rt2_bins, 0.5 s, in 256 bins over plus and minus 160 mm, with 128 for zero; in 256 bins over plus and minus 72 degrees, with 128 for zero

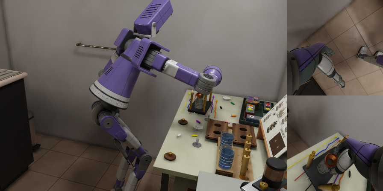R 498 -102 881, -4 2 -100, 39 92 1, 45, tips 16 12 124, 24 74 126, 7 70 125, -10 43 56. L 17 366 485, -53 -61 -59, -30 -52 80, 96, tips 15 12 123, 21 -106 124, 4 -106 125, -13 -107 122. Base. Camera -553 -1482 1512, 38 85 -37, 92 -39 5

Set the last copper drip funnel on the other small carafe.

0 128 128 123 128 128 128 176 127 126 129 128 130 128 128 129 128 128 128 128 128 128 128 128 128 128 0 128 128 128 128 128 128 128 128 128 128 128 128 128 128 128
